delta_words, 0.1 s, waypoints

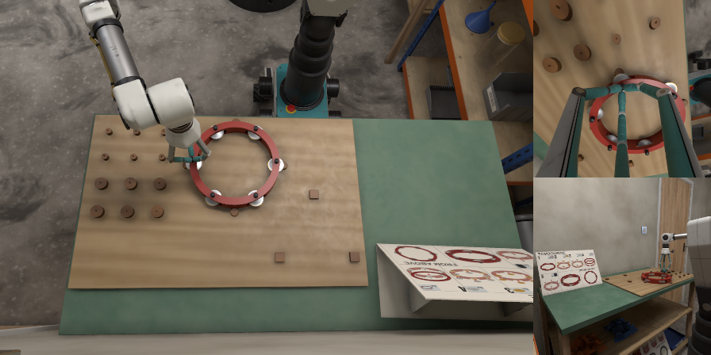R -150 945 387, 0 100 0, 75 0 66, 5, tips 0 -8 200, 8 5 200, -8 4 200. Base. Camera 1020, 5 94 33, 100 -6 0

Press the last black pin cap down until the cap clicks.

R right 0 tipnear 1 close 5t500504500i495497499m504499500 B500500500
